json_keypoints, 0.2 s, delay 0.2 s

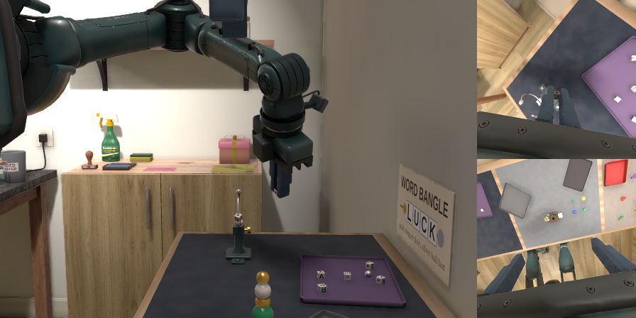R 391 -144 1059, 0 0 -100, 0 -100 0, 110. L 450 332 836, 0 48 -88, 49 -76 -42, 10. Base. Camera 410 -530 1008, -3 99 -14, 100 3 0
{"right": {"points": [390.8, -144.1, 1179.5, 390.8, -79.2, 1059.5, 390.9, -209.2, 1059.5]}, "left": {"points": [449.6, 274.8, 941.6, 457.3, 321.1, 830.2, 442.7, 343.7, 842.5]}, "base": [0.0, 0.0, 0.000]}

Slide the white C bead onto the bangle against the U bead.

{"right": {"points": [390.8, -144.2, 1179.2, 390.8, -79.2, 1059.2, 390.8, -209.2, 1059.3]}, "left": {"points": [402.9, 268.3, 950.5, 416.2, 337.7, 852.6, 391.1, 345.7, 858.6]}, "base": [-0.1, 0.0, 0.000]}
